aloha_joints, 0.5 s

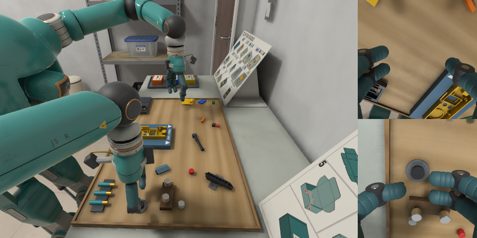R joints 82 74 -64 115 87 -85 -41, 444 -246 52, 0 0 -100, -18 98 0, 23, tips 0 -21 129, 12 20 130, -12 20 130. L joints 111 62 -88 97 -79 79 -4, 517 170 113, 1 0 -100, 48 -88 1, 67, tips 0 42 145, 12 -41 147, -12 -41 147. Torso joints 437. Base. Camera 553 -517 430, -4 84 -54, 100 4 -2
[1.942, 1.081, -1.542, 1.699, -1.377, 1.383, -0.064, 0.53, 0.000, 0.042, 0.145, 0.012, -0.041, 0.147, -0.012, -0.041, 0.147, 1.424, 1.298, -1.113, 2.009, 1.522, -1.482, -0.708, 0.18, 0.000, -0.021, 0.129, 0.012, 0.020, 0.130, -0.012, 0.020, 0.130, 0.437, 0.000, 0.000, 0.000]

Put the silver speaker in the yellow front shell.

[1.884, 1.097, -1.541, 1.294, -1.342, 1.436, -0.150, 0.53, 0.000, 0.043, 0.145, 0.012, -0.042, 0.147, -0.012, -0.042, 0.147, 1.424, 1.298, -1.113, 2.009, 1.523, -1.482, -0.708, 0.19, 0.000, -0.021, 0.129, 0.012, 0.020, 0.131, -0.012, 0.020, 0.131, 0.437, 0.000, 0.000, 0.000]
